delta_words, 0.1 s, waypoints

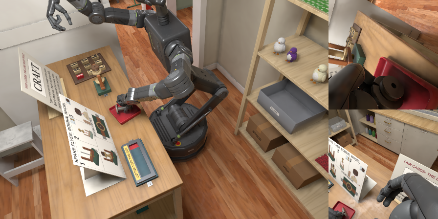R -529 569 1082, 53 81 -24, -67 22 -71, 28, tips 15 25 124, 24 68 125, 7 68 125, -10 40 66, -21 39 60. L -310 1009 904, -39 91 -12, 29 0 -96, 0, tips 15 -36 124, 16 -58 126, 7 -44 72, -10 -41 65, -22 -39 58. Base. Camera 1852, -6 75 66, 100 8 0

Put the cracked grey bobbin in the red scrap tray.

R right 0 tipaway 0 open 1t500500500i500500500m500500500r500500500l500500500 L down 1 tipaway 0 close 1t500499500i500500500m500500500r500500499l500500499 B501500500
